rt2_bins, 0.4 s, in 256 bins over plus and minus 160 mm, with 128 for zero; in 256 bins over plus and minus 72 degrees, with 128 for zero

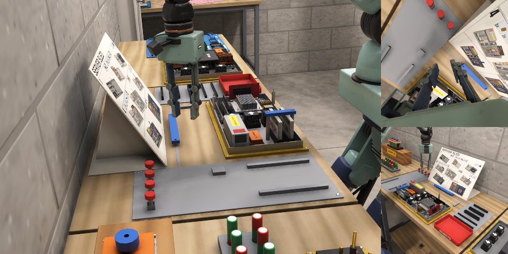R 572 106 137, 0 0 -100, 86 -51 0, 37. Base. Camera 632 1080 511, -7 -92 -40, -99 10 -6

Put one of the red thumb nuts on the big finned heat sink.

0 189 170 99 128 128 195 187 128 128 128
